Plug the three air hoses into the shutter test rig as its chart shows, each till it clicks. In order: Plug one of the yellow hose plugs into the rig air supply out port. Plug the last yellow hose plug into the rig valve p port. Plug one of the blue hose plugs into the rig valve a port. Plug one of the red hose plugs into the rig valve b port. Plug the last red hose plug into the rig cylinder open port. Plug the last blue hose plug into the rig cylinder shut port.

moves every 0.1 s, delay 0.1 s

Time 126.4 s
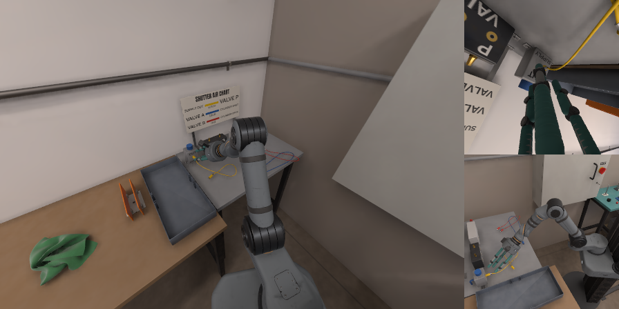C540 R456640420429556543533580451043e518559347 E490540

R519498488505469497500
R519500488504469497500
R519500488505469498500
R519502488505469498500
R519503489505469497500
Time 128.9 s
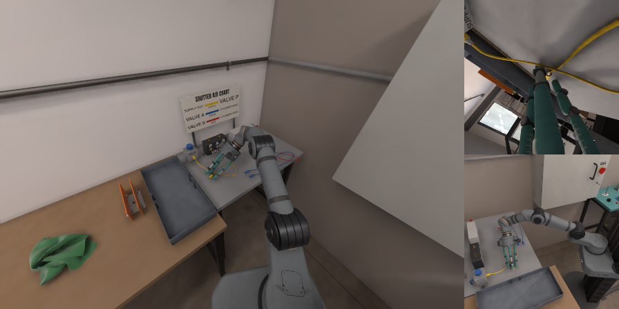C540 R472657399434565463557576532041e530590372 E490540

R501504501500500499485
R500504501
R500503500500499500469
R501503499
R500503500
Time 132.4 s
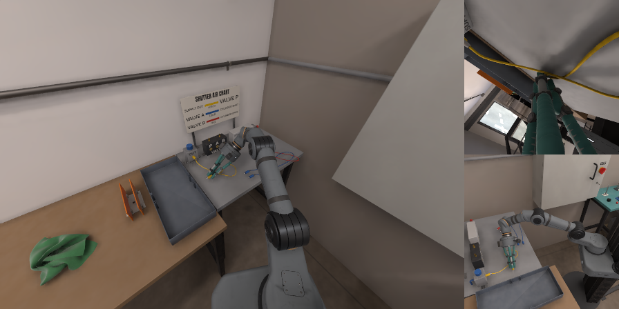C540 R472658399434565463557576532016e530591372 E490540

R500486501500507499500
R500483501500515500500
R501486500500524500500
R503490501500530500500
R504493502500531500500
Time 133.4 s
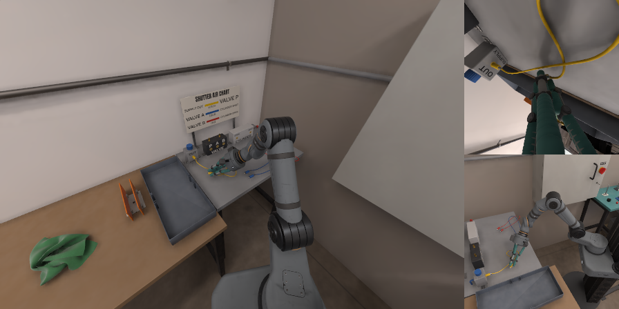C540 R474655400427566519564575483016e535561351 E490540

R501511500500503500512
R501506500
R500502500
hold
hold
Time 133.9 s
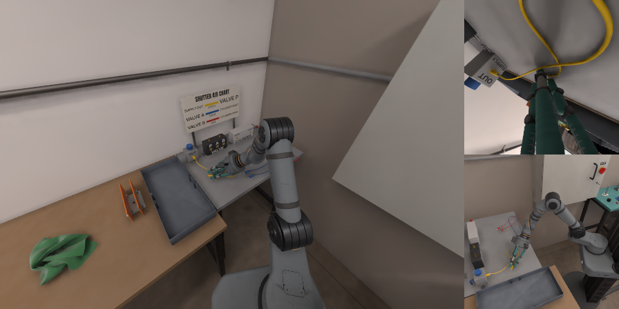C540 R474657400427565521563576483028e534561352 E490540

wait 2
R500501500500496501500
R500500500500493504500
R500500500501491506500
R500500500501489507500
R500501500501488508500
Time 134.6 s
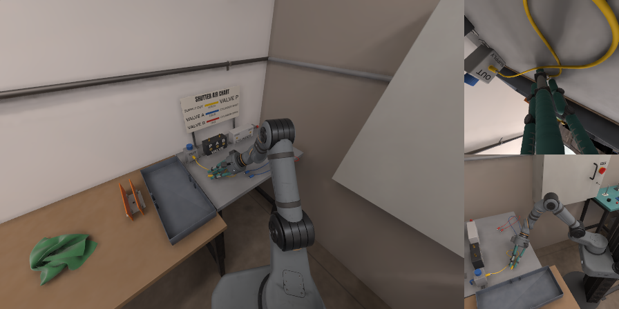C540 R474657400422561513560580490028e538566357 E490540

R501501500501489508500
R500502500501492507500
R499502500500495504472
R499503500500497502500
hold
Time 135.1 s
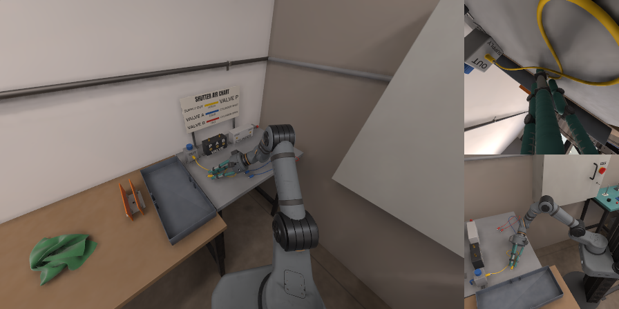C540 R475657400414552501552586499025e541574363 E490540

R499502500
hold
hold
hold
hold
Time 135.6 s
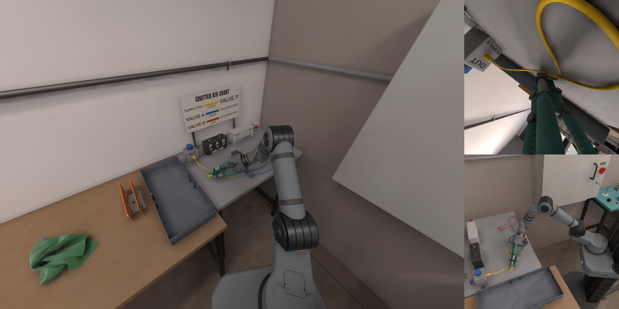C540 R474658400414551501551586500016e541574363 E490540

hold
hold
hold
hold
hold
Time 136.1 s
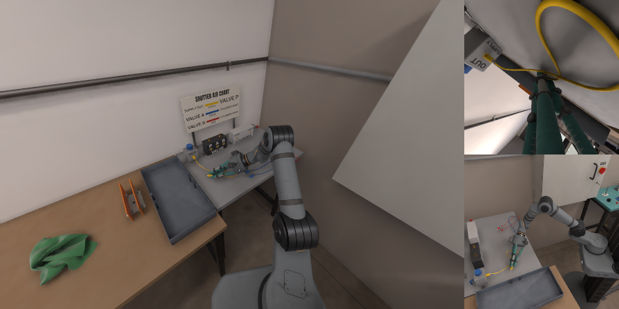C540 R474658400414551501551586500016e541574363 E490540

hold
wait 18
R500491501
R500481503499502500500
R503471512497511501500
R506468523495521503500
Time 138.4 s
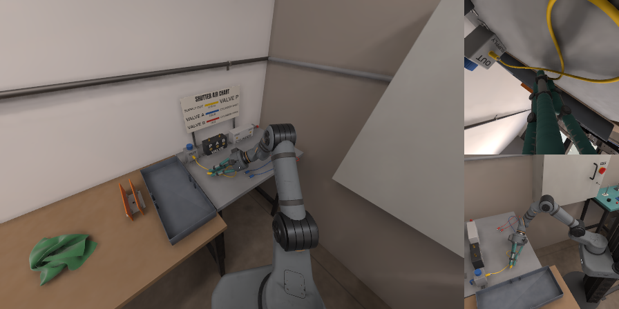C540 R475651402414551506551586495016e542569359 E490540

R509472532493527504500
R510480536492530504500
R509488539492531503500
R508493541492531503500
R504499542493531503500
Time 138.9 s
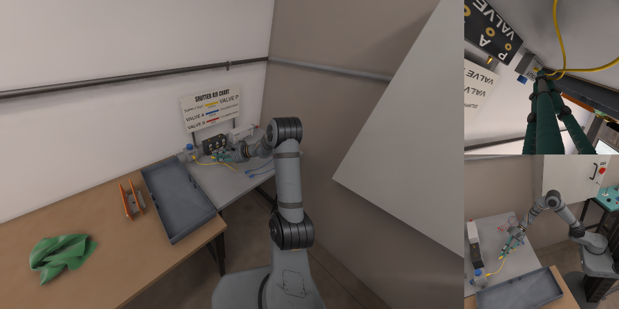C540 R480641421424549543531586459016e539561351 E490540

R500506541493529503500
R494514534495523502500
R490518527497515500500
R491515519499508499500
R494510511
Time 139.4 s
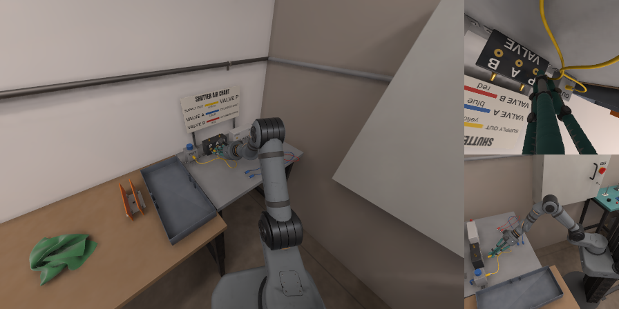C540 R477647438441551562512582444016e527564355 E490540

R497505504
hold
hold
hold
hold
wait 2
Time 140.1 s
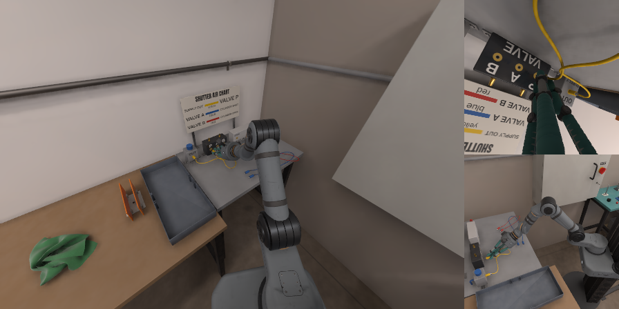C540 R476648439441551563512582444016e526565356 E490540

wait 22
R501491498501499500500
R503484495502496499500
R508492487505487495500
R512507481509479492500
R513517482511476492500
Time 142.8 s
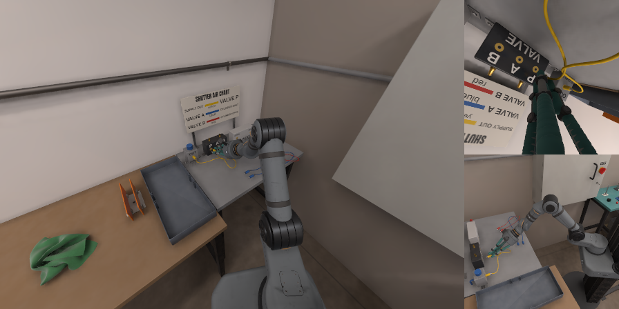C540 R479646434435550557526585454016e532564355 E490540

R510521485510477492500
R506521489507483494500
R504522493504489496500
R502517497
R501511499501499500512
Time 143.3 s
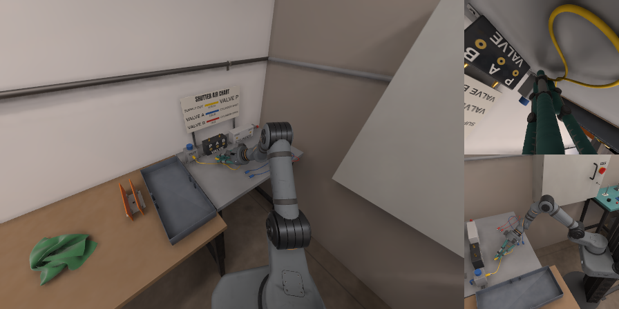C540 R482656429426551544544586474016e539571362 E490540

R501505500
R500502500
hold
hold
hold
R498501500500503500500
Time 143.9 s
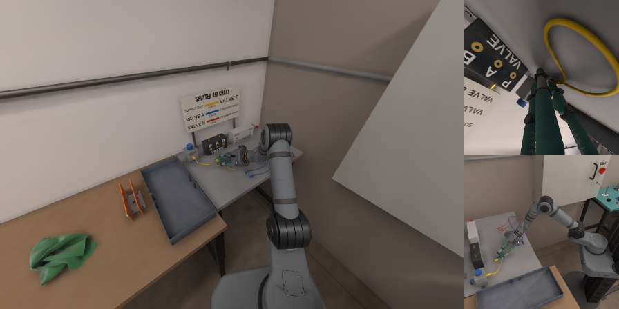C540 R482657429426551545544586474027e539572362 E490540

R497500500499506500500
R496500500499509499500
R495501501500511499500
R496502500500509500500
R498502500500506500472
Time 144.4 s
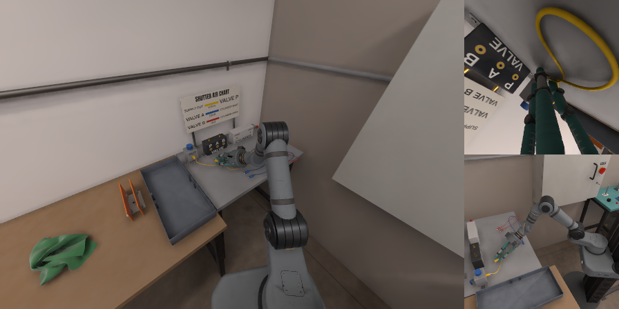C540 R481657429433551554540586468028e533569360 E490540

R499503501
R499504501
hold
R499504501499500499500
hold
